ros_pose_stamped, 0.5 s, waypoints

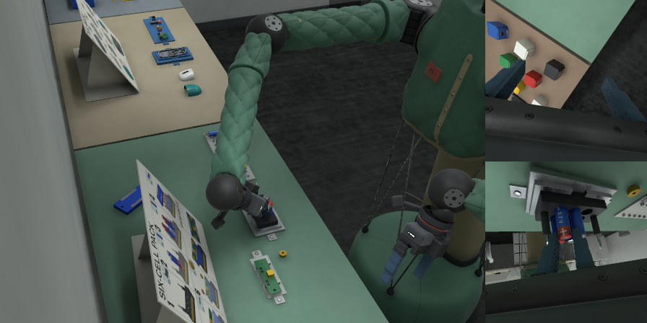R 790 51 866, -64 -30 -71, 43 -90 0, 20. L 677 469 974, 41 9 -91, -91 -7 -42, 110. Base. Camera 1331 958 1886, -36 -68 -64, -89 46 2
right_pose: {position: {x: 0.7905, y: 0.0514, z: 0.8656}, orientation: {x: 0.903, y: 0.202, z: -0.371, w: 0.084}}
right_gripper: {position: 0.0201}
left_pose: {position: {x: 0.6771, y: 0.4692, z: 0.9737}, orientation: {x: -0.719, y: 0.660, z: -0.124, w: 0.178}}
left_gripper: {position: 0.1100}
base: {forward: 0.0000, left: 0.0000, turn_left: 0.000}

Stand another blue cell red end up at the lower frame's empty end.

right_pose: {position: {x: 0.7895, y: 0.0469, z: 0.8900}, orientation: {x: 0.903, y: 0.201, z: -0.370, w: 0.084}}
left_pose: {position: {x: 0.6766, y: 0.4690, z: 0.9741}, orientation: {x: -0.719, y: 0.660, z: -0.124, w: 0.178}}
base: {forward: 0.0004, left: 0.0002, turn_left: 0.000}
